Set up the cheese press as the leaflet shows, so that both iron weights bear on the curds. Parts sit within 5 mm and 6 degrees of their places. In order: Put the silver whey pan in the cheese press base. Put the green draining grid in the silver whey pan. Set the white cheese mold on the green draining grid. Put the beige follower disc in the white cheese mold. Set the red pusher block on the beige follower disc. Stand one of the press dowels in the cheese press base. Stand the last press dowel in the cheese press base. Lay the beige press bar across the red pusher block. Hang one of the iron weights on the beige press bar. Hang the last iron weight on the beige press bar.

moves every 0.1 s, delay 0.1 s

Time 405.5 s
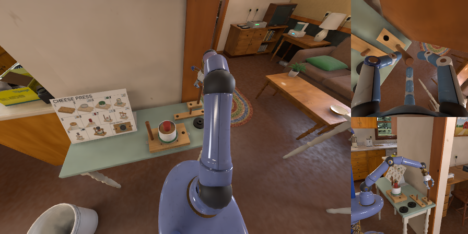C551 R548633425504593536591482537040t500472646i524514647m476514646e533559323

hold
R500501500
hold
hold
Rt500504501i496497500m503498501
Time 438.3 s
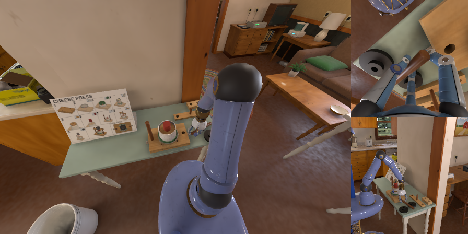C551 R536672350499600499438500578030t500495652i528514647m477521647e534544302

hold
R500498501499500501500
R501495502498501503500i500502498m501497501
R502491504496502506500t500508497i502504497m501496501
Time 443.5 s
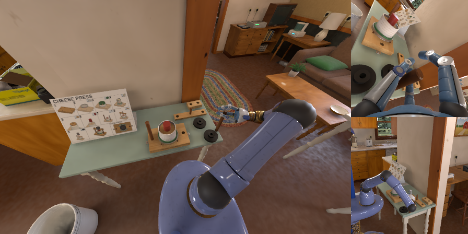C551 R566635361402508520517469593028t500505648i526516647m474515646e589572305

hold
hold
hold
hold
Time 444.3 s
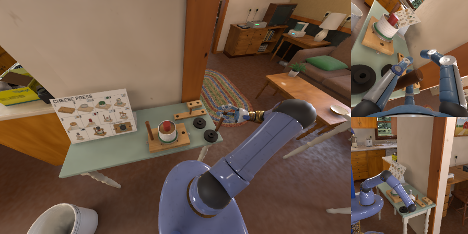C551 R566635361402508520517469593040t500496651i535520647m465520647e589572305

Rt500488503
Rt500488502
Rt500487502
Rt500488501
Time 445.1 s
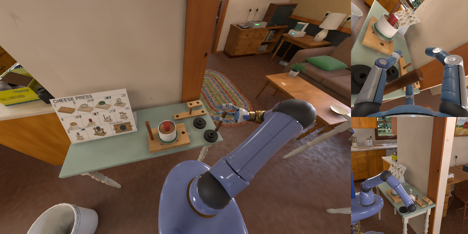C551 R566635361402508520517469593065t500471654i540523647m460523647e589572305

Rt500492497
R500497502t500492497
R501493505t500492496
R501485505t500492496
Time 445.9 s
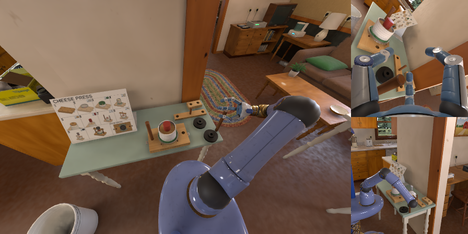C551 R566624363402509520517469593077t500454647i540523647m460523647e586568303

R500473500e497489488
R500480500
R500487501
R500494500
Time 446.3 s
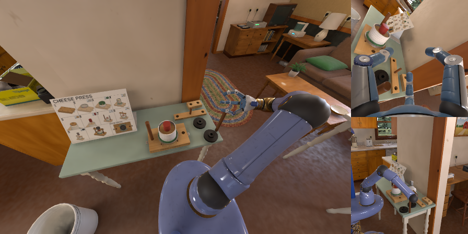C551 R566613363402509520517469594077t500453647i540523647m460523647e584562299

hold
hold
hold
R501500500498500499500t500506500i495497500m505497500
R501500500495501497500t500511500i490494500m510494500
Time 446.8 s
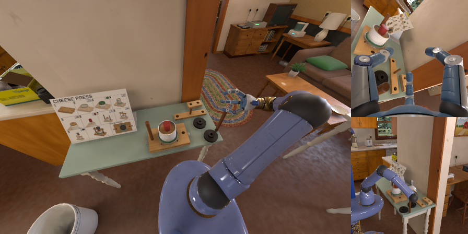C551 R566613363402508520517469594077t500453647i540523647m460523647e583562299

R501499500492502493500t500512500i489494500m510494500
R501499499489503491500t500513500i489494500m510494500
R502499499487505489500t500504499i496498499m504498499
R502499500487506489500t500513496i485491495m515491495
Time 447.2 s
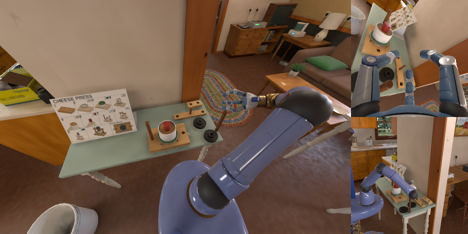C551 R567613363405524522518482597048t500469647i528516647m472516646e578557297

R502499500487506489500t500503500i497498500m503498500
R502499499487506489500t500506499i493496498m506496499
R502499499487507488500t500513495i485491493m514492494
R502499499487508488500t500498501i502501501m498501501
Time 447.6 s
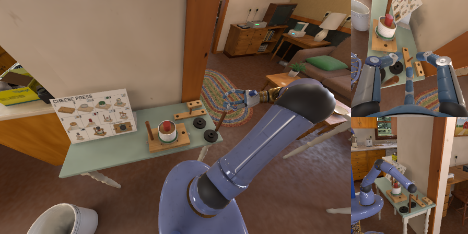C551 R568613363413543524526498597027t500478644i518510644m481511644e571551295

R502499500488509489500
R502499500488510489500
R501499499489510489500i505503502
R501500499489510489500
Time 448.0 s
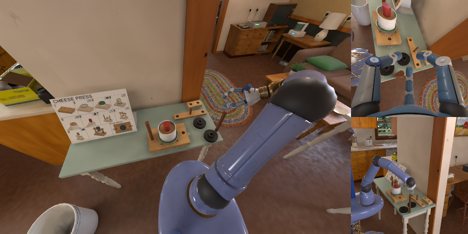C551 R569614363425561526539510591039t500472647i523513646m476513646e563546292

R501500499490511489500
R502500500491512489500
R502500500491513489500
R501500500491513489500
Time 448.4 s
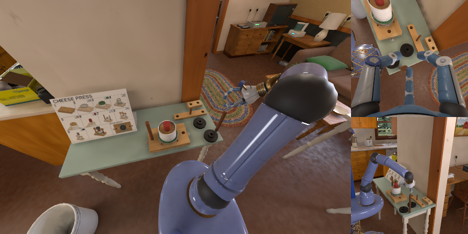C551 R570615363440576527556515581040t500472647i524514647m476514646e555542288

R501500499492513489500
R501500499493513489500
R501501500494513489500
R501502500494514489500
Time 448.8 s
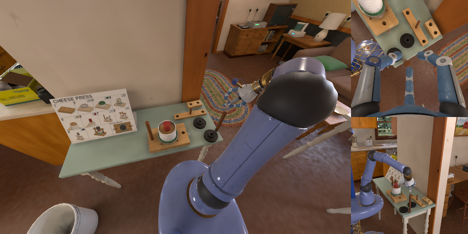C551 R571615362456586528571514569040t500472647i524514647m476514646e550539285

R501502499495515489500
R500502499496515489500
R500502500497515489500
R501503500497515489500
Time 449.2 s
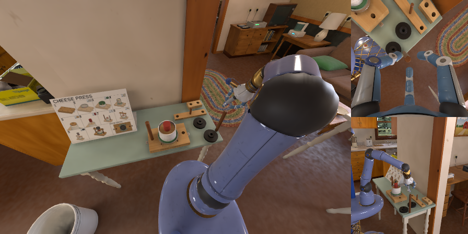C551 R572617362477593529586506551040t500472647i524514647m476514646e543537280

R501504499498515490500
R501504499499515490500
R500505500499515490500
R500505500500514490500
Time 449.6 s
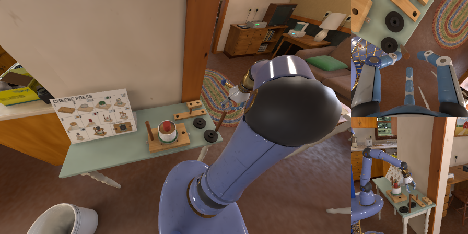C551 R573619362500596528596491528040t500472647i524514647m476514646e538535274

R500505500501510493500
R500503500501506496500
R500502500500503498500
hold
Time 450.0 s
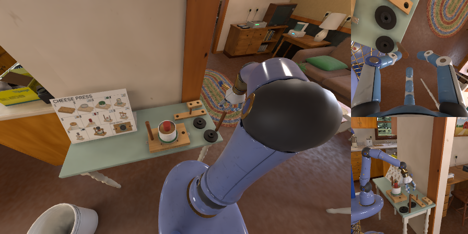C551 R574621362511595528597484517040t500472647i524514647m476514646e536535273

hold
hold
hold
R501502500497500501500
R501504501494500502500
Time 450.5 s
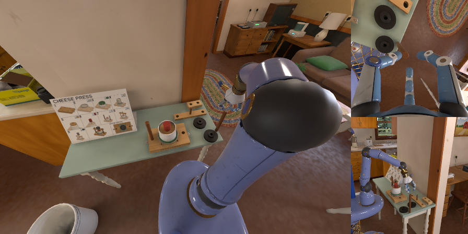C551 R574621362510596527597485518040t500472647i524514647m476514646e537535274

R501507502489500504500
R501511502485500506500
R502516502483500506500
R502519502485500505500
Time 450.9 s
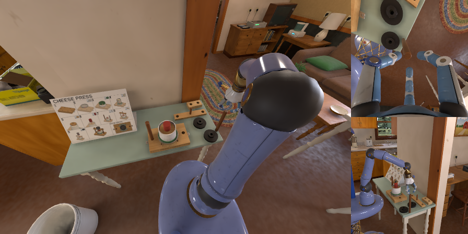C551 R574625362504599511598494519040t500472647i524514647m476514646e540537282

R501523501491500503500
R500524500
R500519500
R500512500
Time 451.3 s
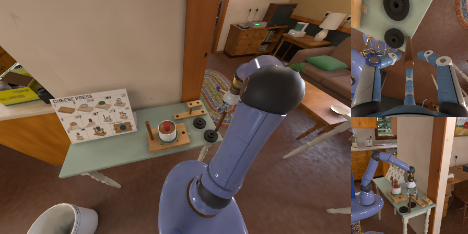C551 R574635362500600499598500520040t500472647i524514647m476514646e545541293

R500505500
hold
R500500500
hold
Rt500503500i497499500m502499501
Rt500505500i495497500m504498501
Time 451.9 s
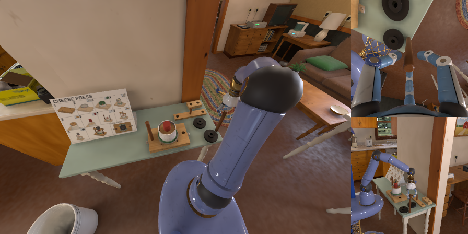C551 R574636362500600500598500520040t500472647i524514647m476514646e545541293

Rt500505500m504498500
Rt500505500i495497500m505497500
Rt500505500i495497500m505497500
Rt500505500i495497500m505497500
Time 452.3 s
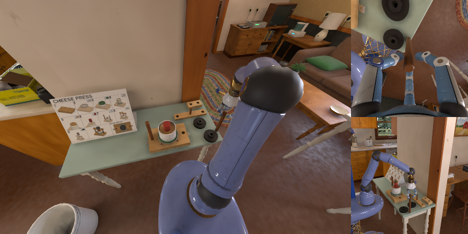C551 R574636362500600500598500520028t500478647i518511647m480511647e545541293

Rt500505500i495497500m505497500
Rt500505500i495497500m505497500
Rt500501499i499499499m502499499
Rt500510495i487492492m513493492
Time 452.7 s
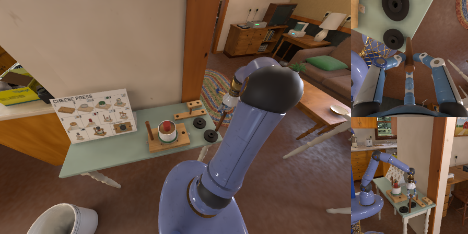C551 R574636362500600500598500520019t500483647i514508648m484509648e545541293

Rt500520489i476486483m525486483
Rt500526484i469482475m531482475
R500498500i469483476m530482476
R500493500m530482477
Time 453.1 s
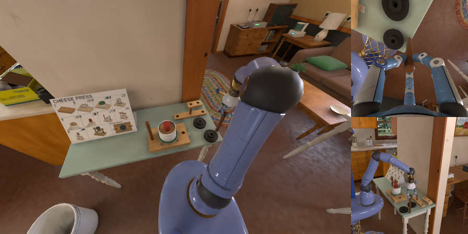C551 R574636362500600500598500520015t500484646i513507646m486509646e545541293

R500486500
R499474499
R494466498500498500500
R475475496500493500500
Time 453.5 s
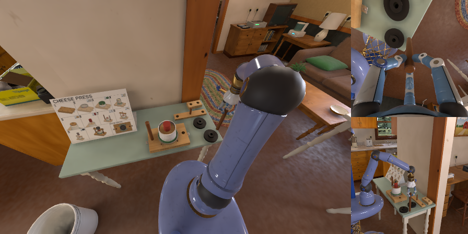C551 R574630362500600500598500520015t500485646i513507646m486509646e544540291

R455489494500487500500
R444498492499485500500
R443499490499484500500
R443500491500484501500
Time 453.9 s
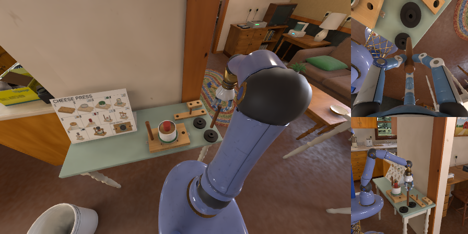C551 R555624359501600500593499538015t500485646i513507646m486509646e537537282

R443500491500484501500
R444500491499484501500
R445500491499484500500
R450502492500486500500
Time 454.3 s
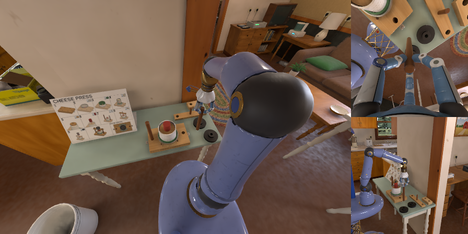C551 R531624355501600500581499559015t500485646i513507646m486509646e532536277

R457502493500488501500t500524486m529481477
R470502495500492501500
R482503497499495501500
R492502499
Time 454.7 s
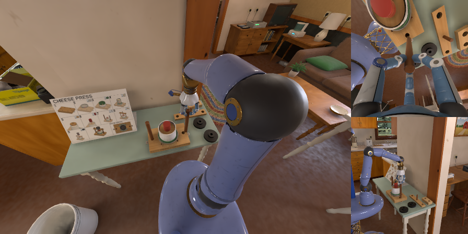C551 R516625353502600500572499570015t500485646i513507646m486509646e531536277

hold
R500500500
hold
hold
R499502499
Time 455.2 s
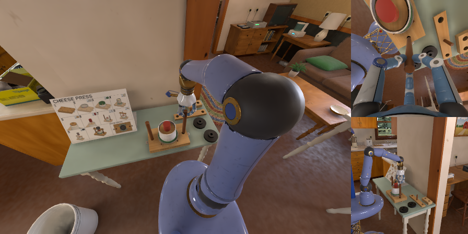C551 R514625353501600499570500571015t500485646i513507646m486508646e531536278

R498504498501500501500
R499505499
R500504500
R500504500
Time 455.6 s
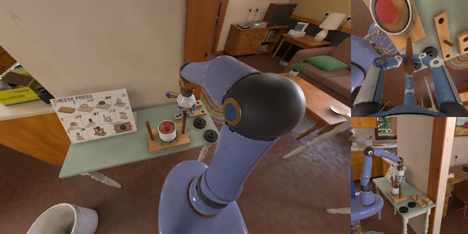C551 R513627352500600500570500571015t500485646i513507646m486508646e531536278

R500505500
R500505500
R500504500
hold
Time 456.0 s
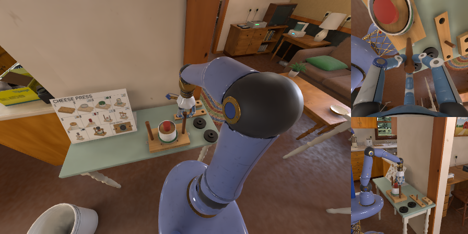C551 R513629352500600500570500571015t500485646i513507646m486508646e531536278

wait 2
R500500500
R500501500i470484477m529480477
R500502500
R500503500
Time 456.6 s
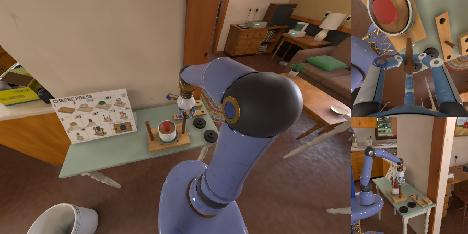C551 R513630352500600500570500571015t500485646i513508646m486508646e531536279

R500505500
R500506500
R500508500
R500510500
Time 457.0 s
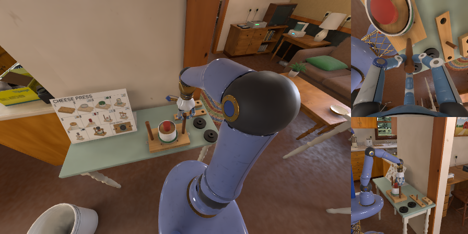C551 R513633352500600500570500571015t500485646i512508646m486508646e531536280

R500509500
R500506500
hold
hold
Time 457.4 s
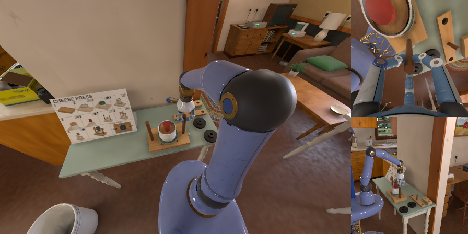C551 R513635352500600500570500571016t500484646i513508646m485508646e531536281

hold
Rt500513494i483491491m516489491
Rt500499500i499500500m501500500
Ri501500500m499500500
Rt500499500i501501500m499501500
Rt500499499i501501499m499501499
Rt500498499i502501499m498501499
Rt500492500i508504500m494503500
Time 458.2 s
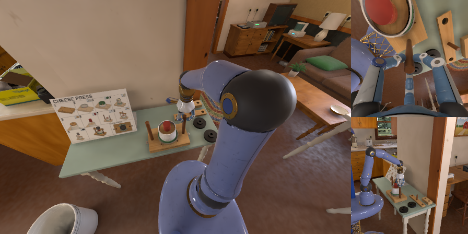C551 R513635352500600500570500571020t500482646i515509646m483510646e531536281

hold
hold
hold
R500496500
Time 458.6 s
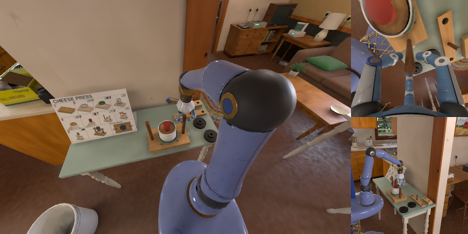C551 R513636352500600500570500571035t500474646i522513646m478513646e531536281

R500489500
R501479502
R502467505501500500500
R507469516505500501500
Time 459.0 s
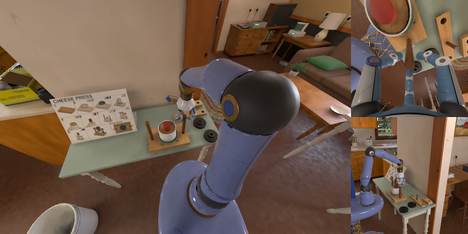C551 R513631352500600500570500571036t500474646i522513646m478513646e531536279

R513484533510501501500
R517496545514501502500
R519500549515501502500
R519500549514502502500
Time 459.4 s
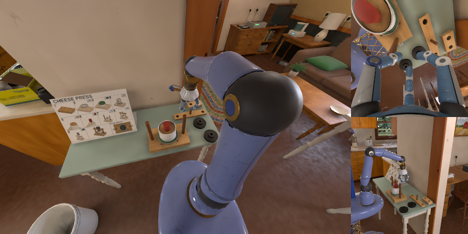C551 R518623365498599513571492570036t500474646i522513646m478513646e532536280

R519501550512502503500
R518506548510501503500e512509528
R517516543507501503500
R514529535505500503500
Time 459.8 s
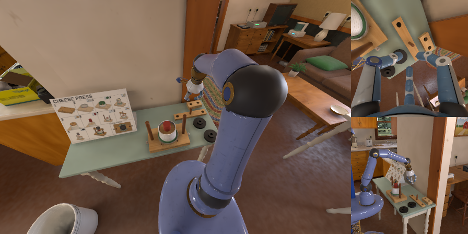C551 R526624386495596529573484567036t500474646i522513646m478513646e535539290

R508542524504500502500
R504548513
R502549506
R501541502
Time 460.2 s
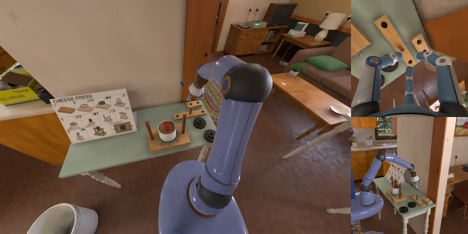C551 R530642397492594533574483566036t500474646i523513646m478513646e539546305

R500529500
R500516500
R500507499
hold
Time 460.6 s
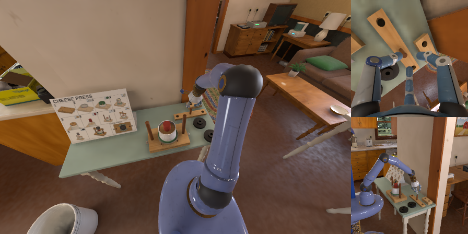C551 R530652398492594534574483565036t500474646i523513646m478513646e540548309

hold
hold
R500504501
R500509501
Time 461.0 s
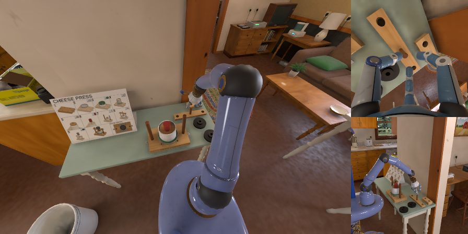C551 R530653398492594534574483565036t500474646i523513646m478513646e540548309

R500516500
R499522499
R499521500
R500518500
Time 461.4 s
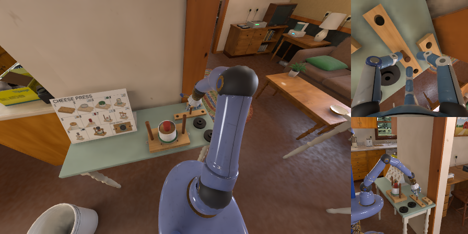C551 R530660398492594534574483565036t500474646i523513646m478513646e540551312

R500512500
R500508500
R500504500
hold
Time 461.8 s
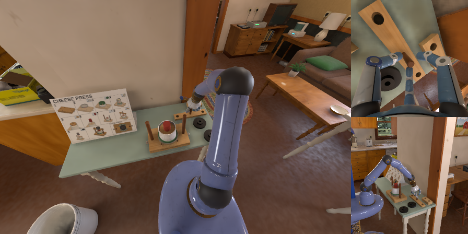C551 R530665398492594534574483565036t500474646i523513646m478513646e540553315

hold
Rt500502500i498499500m502499500
Rt500504500i496498500m504498500
hold
Rt500504500i496498500m504498500
Rt500504500i496498500m504498500
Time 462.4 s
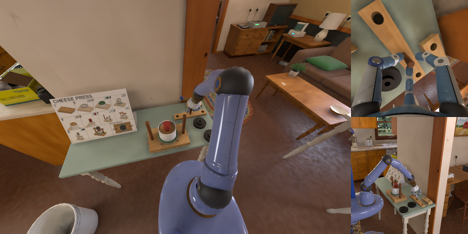C551 R530665398492594534574483565029t500478646i519511646m481511646e540553315

Rt500504500i496498500m504498500
Rt500504500i496498500m504498500
Rt500504500i496498500m504497500
Rt500504500i496497500m504497500
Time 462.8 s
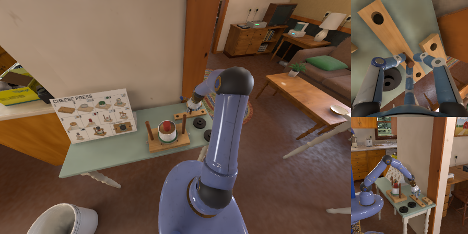C551 R530665398492594534574483565019t500483646i515509646m485509647e540553315

Rt500504500i496497500m504497500
Rt500499500i496497500m500500499
Rt500501500i499499500m503498499
Rt500510495i487493492m515491492
Rt500520489i477487483m525485483
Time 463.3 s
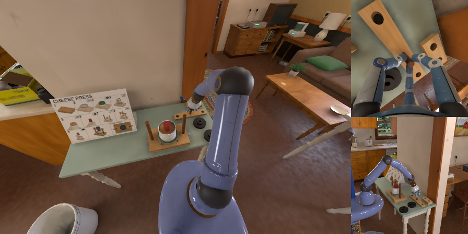C551 R530665398492594534574483565014t500484647i512507647m486508647e540553315

R500499500
R500494500t500518490i479488485m523486484
R500486499
R497474496i480489486m522486484
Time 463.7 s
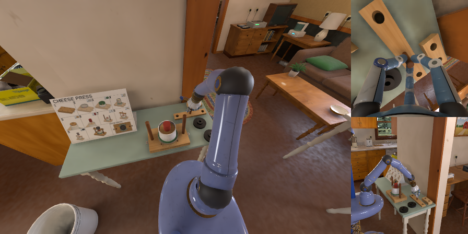C551 R530665398492594534574483565010t500486646i510506645m488507646e540553315

R493464491
R487457483499500500500t500520488i477487483m525484481
R482455476498500500500t500522487i475486480m527482478
R479454473t500524485i472484478m530481475
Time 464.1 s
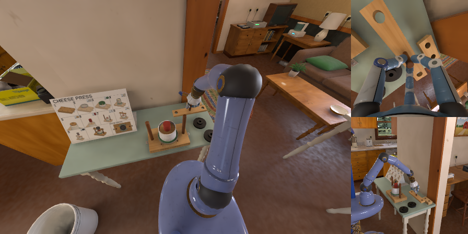C551 R526648393492594533574483565010t500486646i510506645m488507646e536544301

R477454473498500500500
R477455472
R477455472498500500500t500524485i473485479m530480475
R477456471497500500500
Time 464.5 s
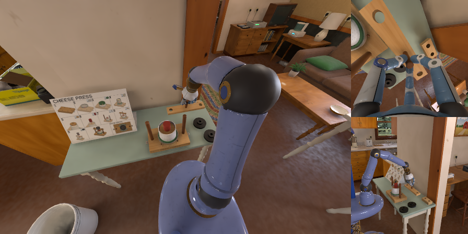C551 R516629381493594532574484566010t500486645i509505645m488507646e532537285

R475458470
R473462468498500499500
R471467464497500499500
R469475461497500500500
